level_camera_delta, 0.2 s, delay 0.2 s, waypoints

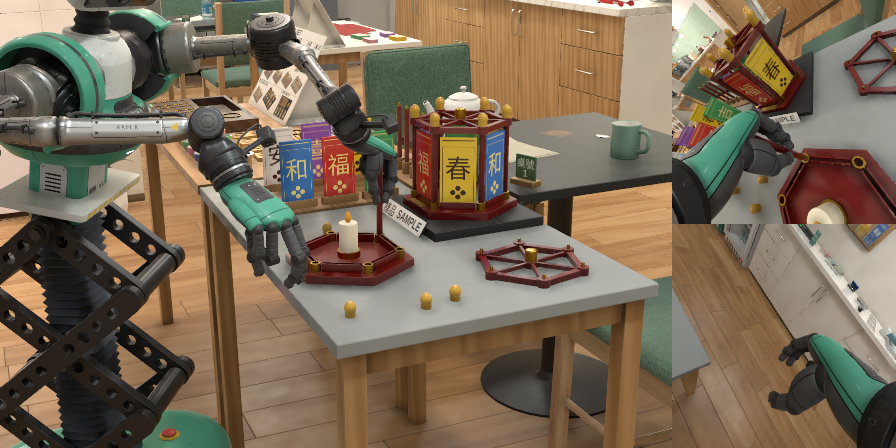R -99 484 1242, 1 100 -1, 77 -2 -64, 50, tips 15 14 124, 24 79 125, 6 80 125, -10 40 66, -22 39 59. L 67 526 1730, -3 100 1, -63 -1 -78, 3, tips 15 -39 124, 24 -54 124, 6 -58 125, -10 -43 56, -22 -41 51. Base. Camera 1398, -1 32 95, 100 3 0

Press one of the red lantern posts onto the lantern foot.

R500500500500500500501t500499500i500500500m500501500r500500500l500500500 L500510500500500500497t500493498i499502499m500505498r500500501l500500501 B500499500
